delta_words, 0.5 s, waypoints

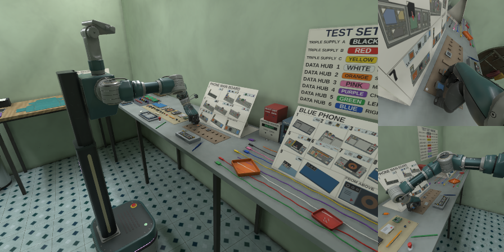R 11 560 1360, 4 100 -1, 53 -3 -85, 8, tips 17 30 106, 18 62 108, 6 44 71, -10 40 64, -21 40 58. Base. Camera 565, -2 39 92, 100 5 0

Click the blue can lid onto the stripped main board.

R up 18 close 4t500503499i500497499m500500497r500501497l500501497 B500500500
